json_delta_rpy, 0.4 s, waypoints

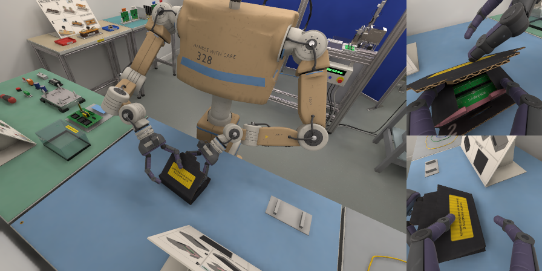R 458 -10 95, 20 68 -70, 89 -43 -16, 74, tips 0 -45 146, 0 45 147. L 403 26 45, 68 -47 -57, -56 -83 1, 106, tips 0 59 146, 0 -64 145. Base. Camera 794 249 682, -66 -28 -69, -44 90 6

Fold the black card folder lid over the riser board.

{"right": {"position": {"x": 3.0, "y": 25.3, "z": -4.7}, "rotation": {"roll": 2.3, "pitch": 2.1, "yaw": 8.8}, "grip": 0.57, "thumb": {"thumb_x": 0.0, "thumb_y": -1.7, "thumb_z": 0.1}, "index": {"index_x": 0.0, "index_y": -1.4, "index_z": -0.1}}, "left": {"position": {"x": -1.9, "y": 2.8, "z": -13.0}, "rotation": {"roll": 0.9, "pitch": 1.1, "yaw": -0.7}, "grip": 0.72, "thumb": {"thumb_x": 0.0, "thumb_y": -0.1, "thumb_z": 0.2}, "index": {"index_x": 0.0, "index_y": 6.2, "index_z": 1.9}}, "base": {"forward": -0.1, "left": 0.0, "turn_left": 0.0}}
